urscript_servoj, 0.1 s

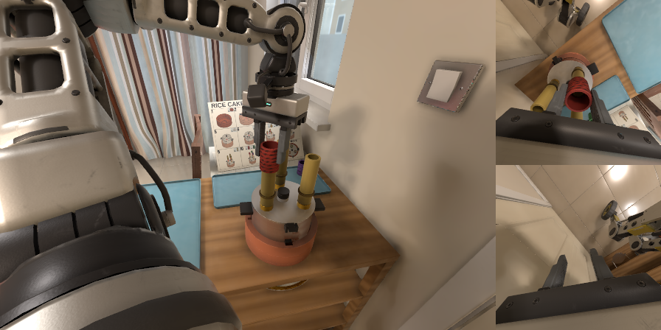R joints 83 117 -73 133 -80 96 -25, 210 -432 194, 0 0 -100, -66 75 0, 44. L joints -1 129 9 116 -51 80 44, 334 339 293, -1 0 -100, -31 95 1, 41. Torso joints 378. Base. Head 55 33. Camera 91 73 492, 48 69 -54, 82 -57 0
servoj([1.4505, 2.0490, -1.2759, 2.3248, -1.3991, 1.6728, -0.4284]) # right
rq_move(153) # right
servoj([-0.0153, 2.2522, 0.1647, 2.0313, -0.8968, 1.3982, 0.7713]) # left
rq_move(160) # left
set_torso([0.378])
set_base([0.000, 0.000, 0.0000])
set_head([0.9594, 0.5680])

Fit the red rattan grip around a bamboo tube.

servoj([-0.0414, 2.2342, 0.1363, 2.0745, -0.9435, 1.3365, 0.7964]) # left
rq_move(253) # left
set_base([0.000, 0.000, -0.0001])
